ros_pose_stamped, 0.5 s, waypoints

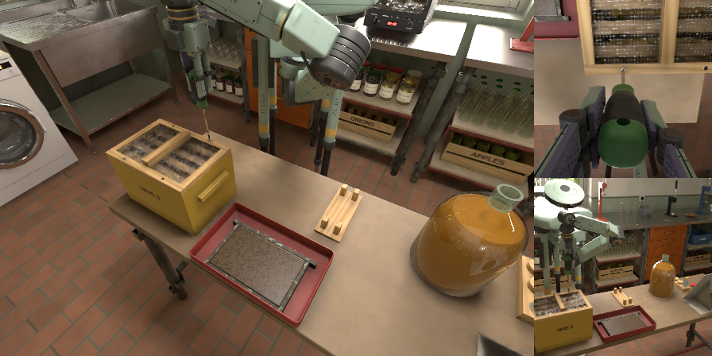R 457 -254 372, -1 0 -100, -45 -89 0, 31. Base. Camera 1078 -5 686, -70 -9 -71, -12 99 -1
pose: {position: {x: 0.4574, y: -0.2540, z: 0.3717}, orientation: {x: -0.973, y: 0.231, z: 0.004, w: 0.001}}
gripper: {position: 0.0307}
base: {forward: 0.0000, left: 0.0000, turn_left: 0.000}

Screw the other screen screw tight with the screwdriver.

pose: {position: {x: 0.4575, y: -0.2516, z: 0.3722}, orientation: {x: -0.945, y: -0.326, z: 0.004, w: -0.002}}
gripper: {position: 0.0145}
base: {forward: 0.0003, left: -0.0004, turn_left: 0.001}
